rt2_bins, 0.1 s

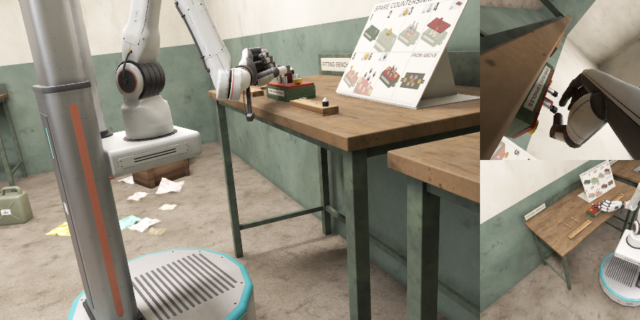R 483 -175 967, 98 -15 10, 14 99 8, 8, tips 25 46 155, 25 88 157, 9 62 105, -14 57 94, -31 55 84. Base. Camera -375 -1227 1058, 50 82 -28, 83 -55 -11

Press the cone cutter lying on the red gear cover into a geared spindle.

0 126 128 135 128 128 128 241 128 128 128 128 128 128 128 128 128 128 128 128 128 128 128 128 128 128
